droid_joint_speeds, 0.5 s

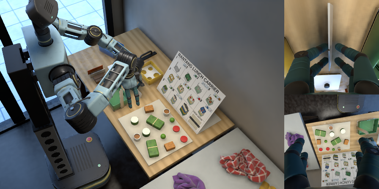R joints 15 109 7 129 -61 95 129, 327 -327 1235, 0 0 -100, 0 100 0, 112, tips 19 -66 131, 19 66 131, -19 66 131, -19 -66 131. L joints 67 -7 -112 37 -92 69 -120, 493 25 833, -8 14 -99, -98 -18 5, 13, tips 19 15 131, 19 -14 131, -19 -14 131, -19 15 131. Torso joints 831. Base. Camera 28 -1145 2312, 26 57 -78, 91 -41 0

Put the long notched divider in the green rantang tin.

[0.01, -0.01, -0.01, 0.00, -0.01, 0.01, 0.00, 0.00, 0.000, 0.000, 0.000, 0.000, 0.000, 0.000, 0.000, 0.000, 0.000, 0.000, 0.000, 0.000, 0.08, 0.35, -0.01, 0.56, -0.11, -0.29, 0.20, 0.88, 0.000, 0.000, 0.000, 0.000, 0.000, 0.000, 0.000, 0.000, 0.000, 0.000, 0.000, 0.000, 0.000, 0.000, 0.000, 0.000]
